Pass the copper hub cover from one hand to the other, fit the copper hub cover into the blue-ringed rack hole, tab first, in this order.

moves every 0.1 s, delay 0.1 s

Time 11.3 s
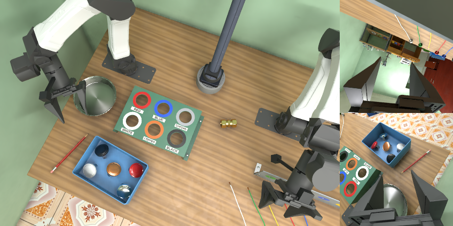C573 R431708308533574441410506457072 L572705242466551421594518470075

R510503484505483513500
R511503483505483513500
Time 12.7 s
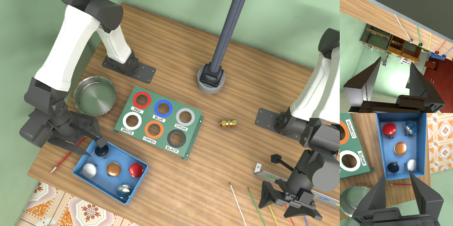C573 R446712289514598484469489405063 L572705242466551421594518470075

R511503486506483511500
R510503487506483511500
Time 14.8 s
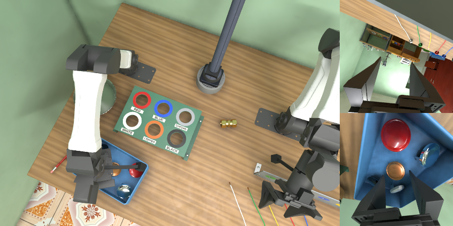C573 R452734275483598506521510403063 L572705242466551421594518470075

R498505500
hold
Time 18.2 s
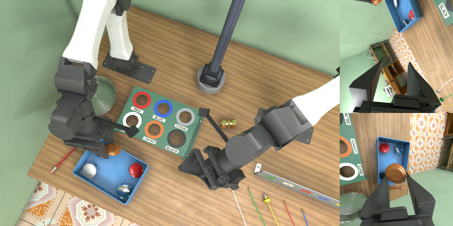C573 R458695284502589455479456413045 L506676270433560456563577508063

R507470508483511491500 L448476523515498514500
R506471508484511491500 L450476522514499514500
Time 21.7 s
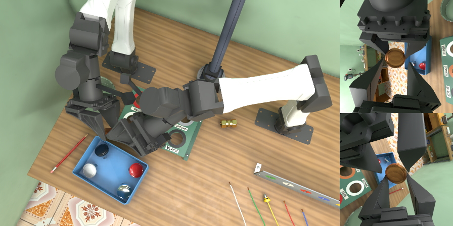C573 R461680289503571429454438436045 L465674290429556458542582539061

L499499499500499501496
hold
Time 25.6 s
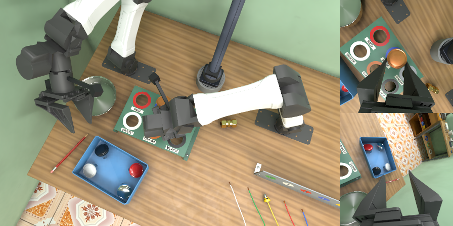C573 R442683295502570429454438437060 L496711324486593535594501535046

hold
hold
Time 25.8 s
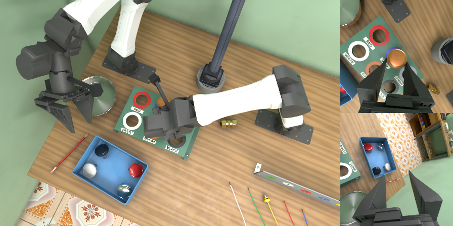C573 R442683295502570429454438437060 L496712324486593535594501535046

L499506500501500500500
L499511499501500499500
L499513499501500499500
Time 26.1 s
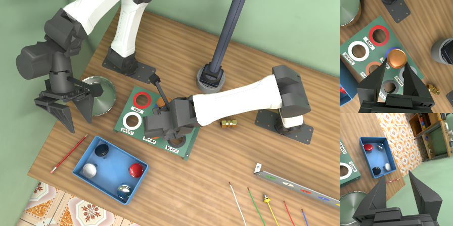C573 R442683295502570429454438437060 L496713324486593535593500536046

L499513498501500499500
L499513499
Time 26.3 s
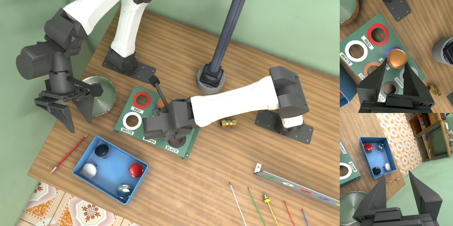C573 R442683295502570429454438437060 L496716324487593535593499536046

L498512501
L498509502
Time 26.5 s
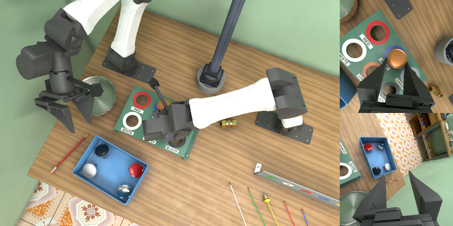C573 R442683295502570429454438437060 L496718323488593535593499536046

L498505502
hold
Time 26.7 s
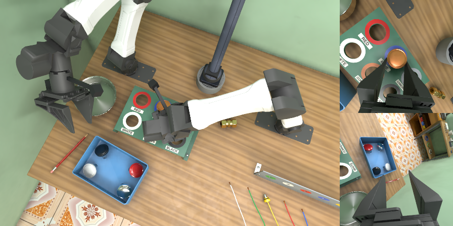C573 R442683295502570429454438437060 L496720324488593535593499536046

L499501501
L499501501
hold
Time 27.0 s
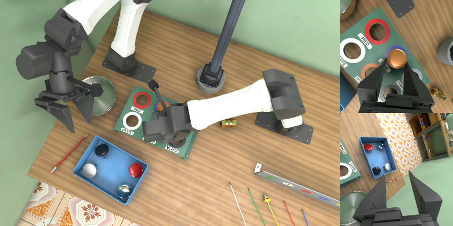C573 R442683295502570429454438437060 L496720324488593535593499536046

hold
L498502502501500500500
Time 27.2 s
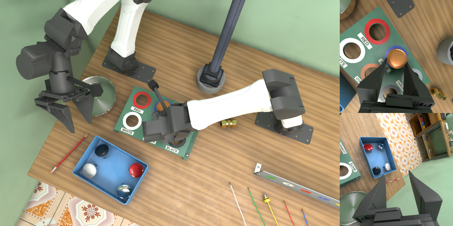C573 R442683295502570429454438437060 L496720324488593535593499536046

L497505503500499499500
L497507503
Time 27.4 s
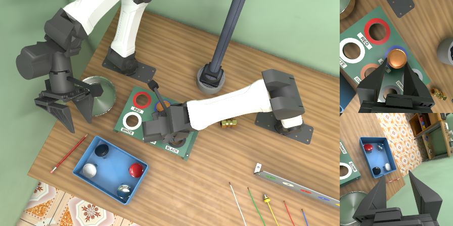C573 R442683295502570429454438437060 L496721324488593535593498536046

L498507501
L499508500
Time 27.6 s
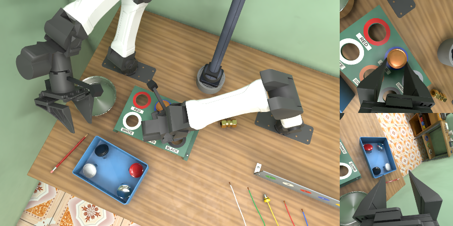C573 R442683295502570429454438437060 L495722324489593535593498536046

L499508500
hold
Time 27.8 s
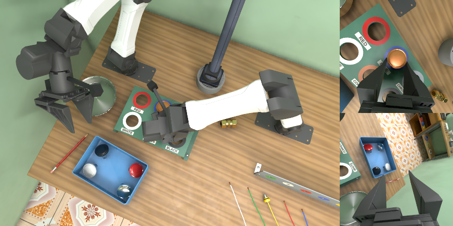C573 R442683295502570429454438437060 L496723324489593535593498537046

hold
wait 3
L498505500500500501512
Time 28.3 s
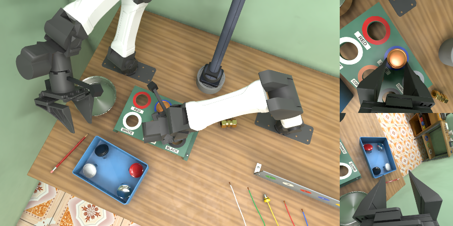C573 R442683295502570429454438437060 L496723324488593535593498537046

hold
hold
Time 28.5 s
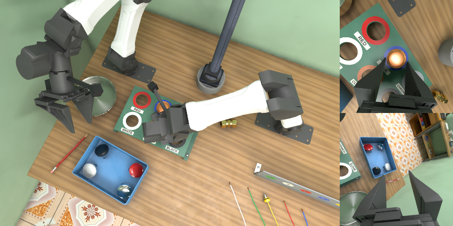C573 R442683295502570429454438437060 L496723325489592537593497536058

L496505499
L496502499498500501500
L497496498
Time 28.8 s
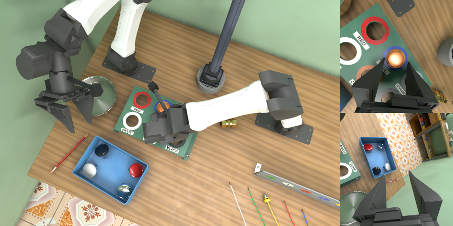C573 R442683295502570429454438437060 L496723325489592537593497536058

L498487498498500500504
L500478497
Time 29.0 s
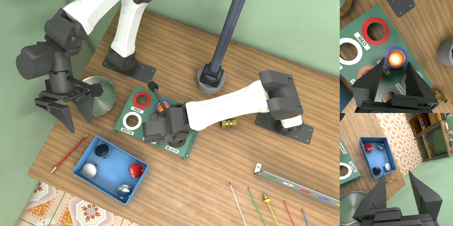C573 R442683295502570429454438437060 L496721324489593536593497536060

L500469496499500500507
L500465494
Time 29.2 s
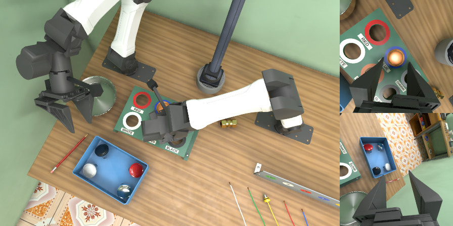C573 R442683295502570429454438437060 L496716324489593536593497536067

L501466493
L502471493500500500500
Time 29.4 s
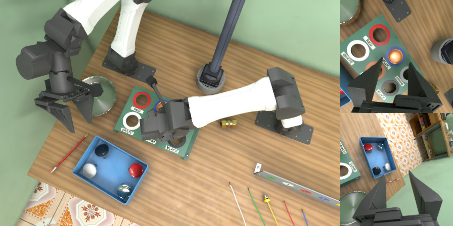C573 R442683295502570429454438437060 L496709323489593536593497536067

L503480495500500500503
L502488497
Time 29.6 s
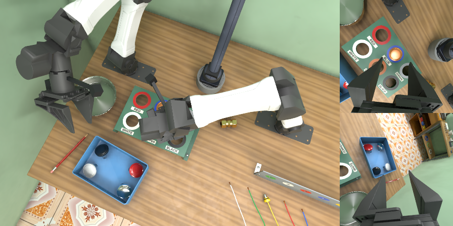C573 R442683295502570429454437437060 L496705321489593536593497537070

L501494499
hold
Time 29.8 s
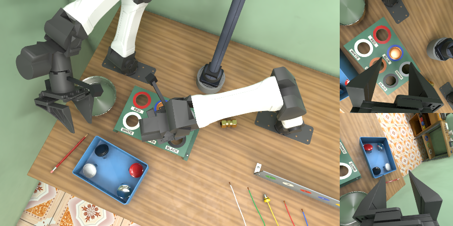C573 R442683295502570429454437437060 L496704321489593536593497537070

L501498500
hold
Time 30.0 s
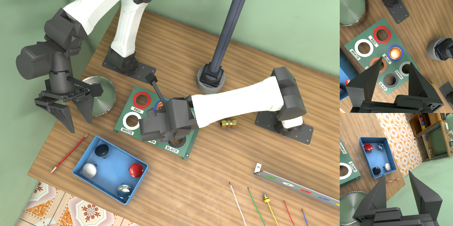C573 R442683295502570429454437437060 L496704321489593536593497537070

hold
hold
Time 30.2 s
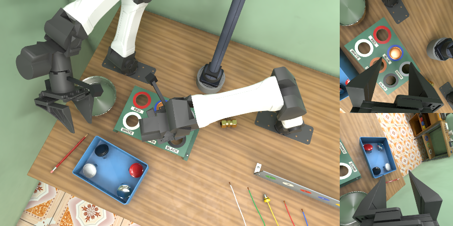C573 R442683295502570429454437437060 L496704321489593536593497537070

hold
hold
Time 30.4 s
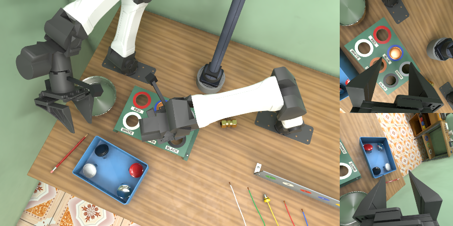C573 R442683295502570429454437437060 L496704321489593536593497537070

hold
hold
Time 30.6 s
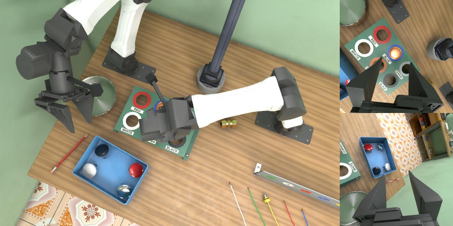C573 R442683295502570429454437437060 L496704321489593536593497537070

done
